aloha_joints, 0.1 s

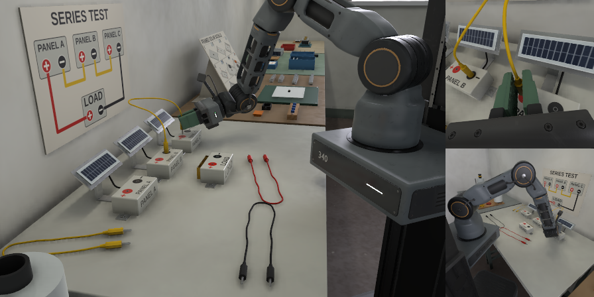R joints 68 56 101 107 64 24, 403 -428 86, 95 -6 -30, -7 -100 0, 11. Torso joints 527. Base. Camera 677 650 427, -32 -88 -36, -94 35 -1
[1.195, 0.977, 1.754, 1.860, 1.122, 0.415, 0.12, 0.527, 0.000, 0.000, 0.000]

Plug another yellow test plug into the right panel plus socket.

[1.195, 0.989, 1.748, 1.863, 1.124, 0.409, 0.00, 0.527, 0.000, 0.000, 0.000]
